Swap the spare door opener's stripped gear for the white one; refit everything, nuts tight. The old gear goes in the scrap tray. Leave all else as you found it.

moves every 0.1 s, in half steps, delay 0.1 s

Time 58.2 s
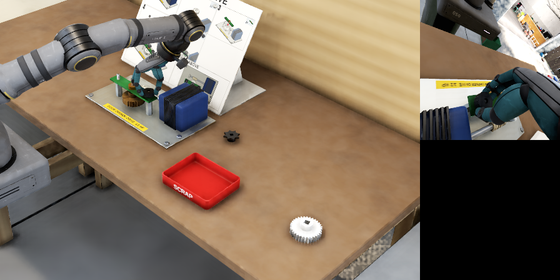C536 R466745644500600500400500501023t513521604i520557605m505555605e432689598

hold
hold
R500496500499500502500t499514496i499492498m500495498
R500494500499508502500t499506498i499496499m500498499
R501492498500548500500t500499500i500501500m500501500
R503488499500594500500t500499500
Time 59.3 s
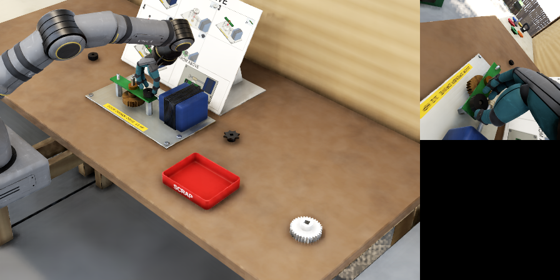C536 R466743645501600499438501578031t513517604i521561606m505560605e426674584

R503500495502648501500
R503500495502648501500m500502500
R503498495502644501500i499500499
R503498495502622501500
R502498496502600501500i499500500
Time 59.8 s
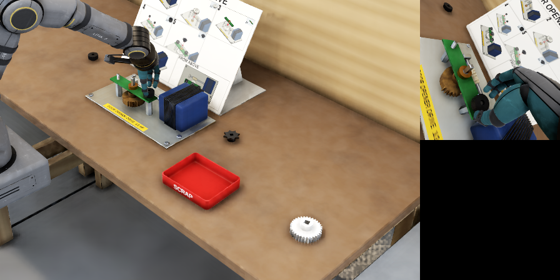C536 R467743644500600499538501593035t513516604i520563605m505563605e407656580

R501498498500582500500
R500498500500574500500
R499498502501572498500
R502498501501570498500
R502498501500570500500
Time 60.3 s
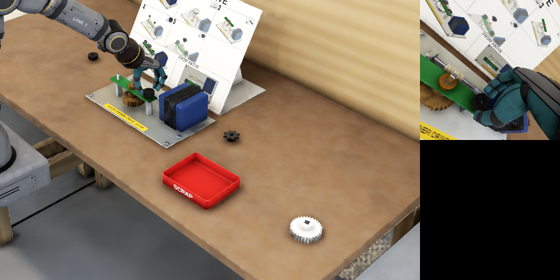C536 R466743643499600500583501555035t512516604i520563605m505563605e394652589

R503498499500574500500
R504498497498592499500e460518574
R504498497496616498500
R505496498496636498500
R503496499497646496500
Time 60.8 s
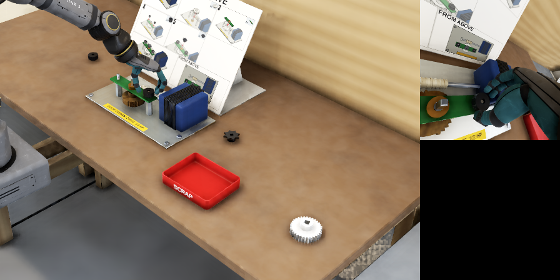C536 R466743643498600501600502493035t513516604i520563605m505563605e385654603

R500498500497648496500
R497500501496648498500m500500501
R499504502497646501500
R499508502499646502500t500501500i500498500
R499512502499646502500t500505500i500495500m500495500
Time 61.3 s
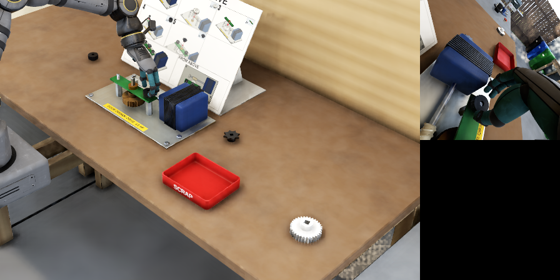C536 R466743643501600500541500409035t513516604i520563605m505562605e388670624

R497516501501642503500m500494500
R498514499500606504500i500495500
R499508497500560504500t500504500i500495500m500494500
Rt500499500i500495500m500499500
R498502499501502503500t501505499i500498499m500497498
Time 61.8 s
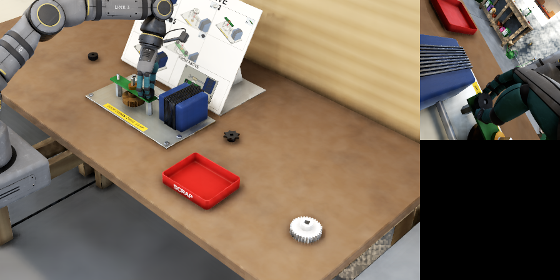C536 R466745644500600500465500406025t512519604i520557606m505557606e406688628

R500502500500464500500t501511497i499496498m500495497
R500500500500416500500t502515496i499495498m500494497
R501498498501376498500t501512498i499496499m500496499
R502498496500358500500t501512497i499494498m500494498
R502498496500354500500t500514497i499493498
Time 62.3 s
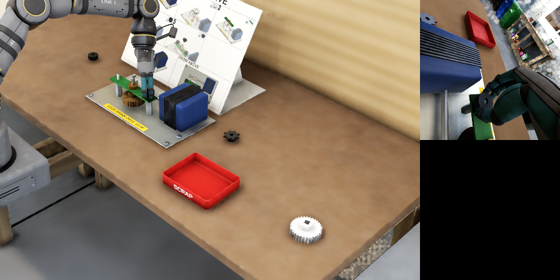C536 R466745644500600501511501401024t513521604i520557605m505556605e398681629

R502498496498354499500t501515496m500493498
R504498497500354500500
R504498497500354500500m500494498
R503500499500352500500
R504502502502354501500t497516496m501497498
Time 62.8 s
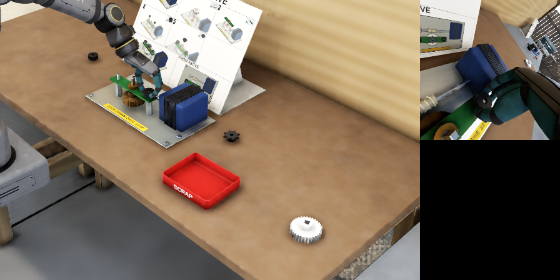C536 R466745643499600500592501461023t516520604i520557605m504554605e384662617

R504502502502372501500
R503500499503398499500
R503500499501418498500t499514496m500493498
R503500499501428498500e545492433
R504500497500428500500
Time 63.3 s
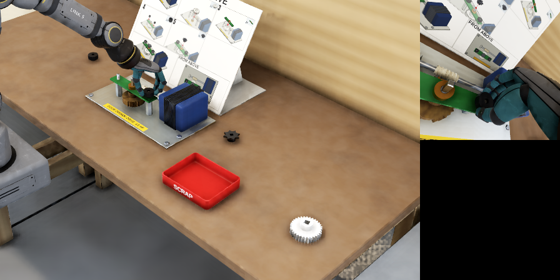C536 R466745644499600499591501541023t512521604i520557605m505556605e390653597

R504500497502428501500e551504441
R504498500502426501500
R504498500502422501500
R504498502502404501500
R504498502504382502500
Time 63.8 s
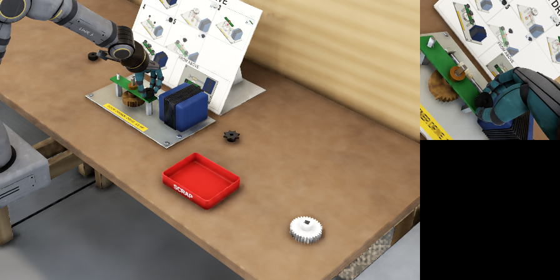C536 R466745644500600499557501582023t513522604i520557605m505556605e400653585

R504498502504364502500
R504498502504356502500
R502498501502354501500
R502498501502354501500
R502498501502354501500
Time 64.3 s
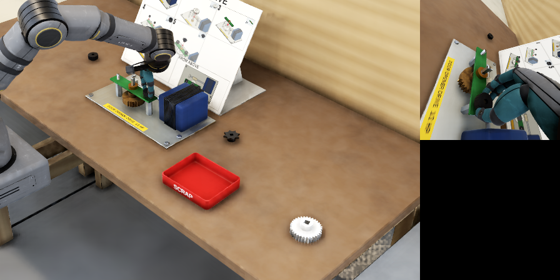C536 R466745644500600499462501592023t512520604i520556605m505556605e419665579

R500500500502354501500
R500500500500354500500
R500500500500358500500
R500500500497394501500
R500498500497440501500
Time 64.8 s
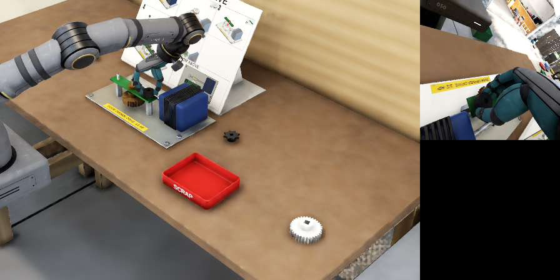C536 R466745644500600501401500512023t513521604i520557605m505556605e431686594

hold
hold
hold
Rt499513497i499494499m500495498
R500496500500508500500t500505499i500497499m500498499
R500492500500546500500t500499500i500501500m500501500
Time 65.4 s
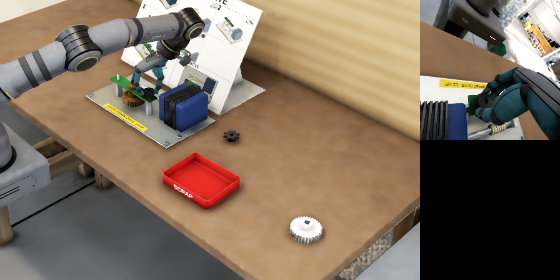C536 R466745644500600500400500496023t513521604i520557605m505556605e431691600

R502488501502592501500
R503484499502628501500t500498500i500502500m500502500
R503484499502642501500t500498500i500502500m500502500
R501488498499646502500t500497500i500503500m500503500
R502494496499648502500t500498500m500505500
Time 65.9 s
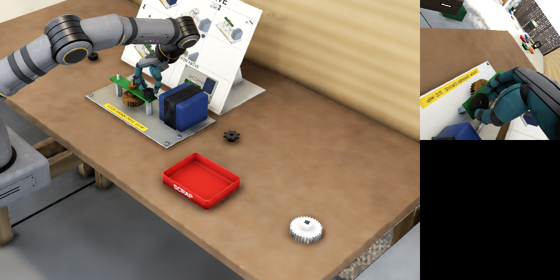C536 R466743644500600500422500563029t513518604i520560605m505558605e429679587

R502498496502648501500
R503500495500648500500i500501500
R503500495500646500500i500501500
R503502495500642500500
R502500496501622498500
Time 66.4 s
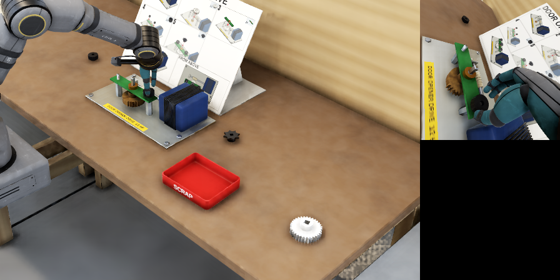C536 R467742644499600499519501598034t512516604i520562605m505563605e411659579

R502500496501600498500
R501498498499582497500
R501498498498574499500
R499498502500572500500
R500498500501570498500
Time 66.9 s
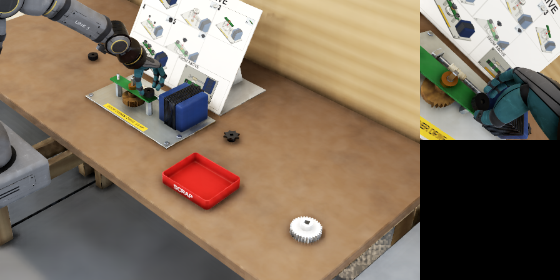C536 R466743643499600500578501563034t512516604i520562605m505563605e396652587

R500498500499570497500
R503498499499574497500
R503498499498594499500e464518571
R504496500496618498500
R504496500496636498500
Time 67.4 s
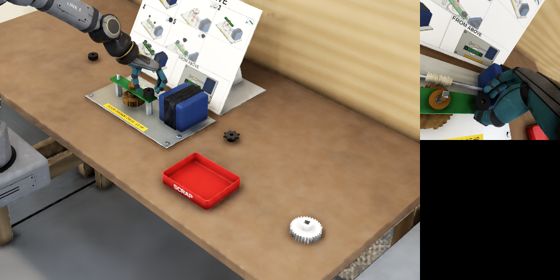C536 R466743643498600501599502510034t512516604i520562605m505563605e386653600

R503496499495644497500
R500498500496646498500
R498500499496646498500
R497504501498646499500
R497508501497646501500t500502500i500498500m501498500
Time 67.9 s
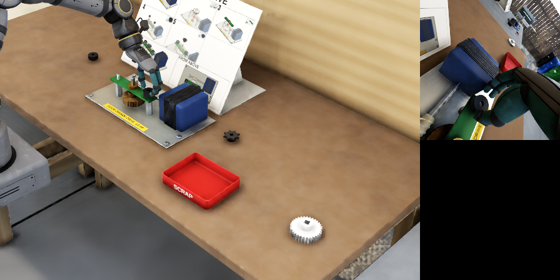C536 R466742643500600501558501418034t512516604i520562605m505563605e387665620

R499512502499644502500t500504500i500496500m501495500
R499514502498638504500t500504500i500496500
R497512501498602504500t500504500i500496500m500495500
Rt500504500i500496500m500495500
R498502499t500499500i500496500m499500500
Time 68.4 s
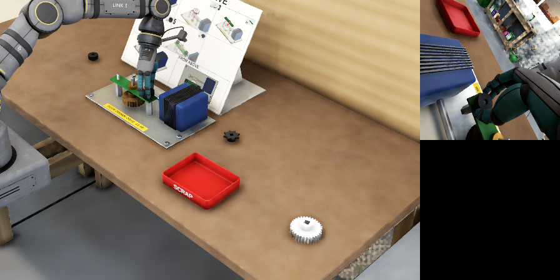C536 R466745644501600500467500405026t512519604i520558605m506558605e405686628

R501500498502498501500t501503500i500499500m500499500
R501500498502458501500t502510498i499497499m499496498
R501500498502412501500t502515496i499495498m500493497
R501500498500374500500t502512497i499496499m500495498
R502498496498358499500t501512497i499494498m500494498
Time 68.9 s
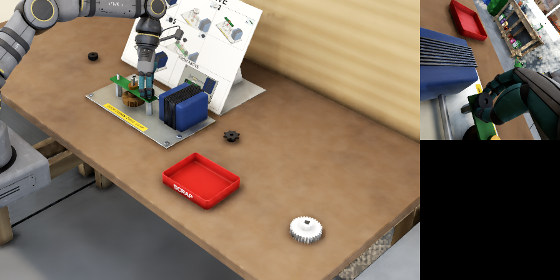C536 R466745644500600501492501400023t513521604i520557605m505556605e403684628

R502498496498354499500t500513497i499493499
R504498497500354500500t500515496i499492498m500493498
R504498497500354500500t500517496
R504498497501354498500
R503500499501354498500
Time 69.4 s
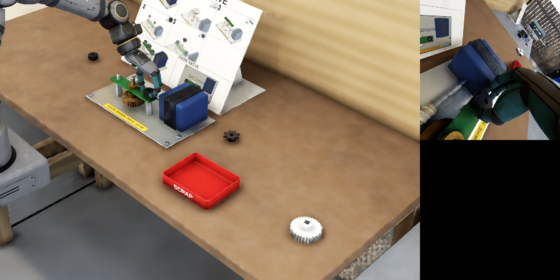C536 R466745643499600500584500445023t513520604i520556605m505554605e385664619

R504502502502358501500
R502500501502378501500
R503500499502402501500
R503500499503420499500
R503500499502428501500
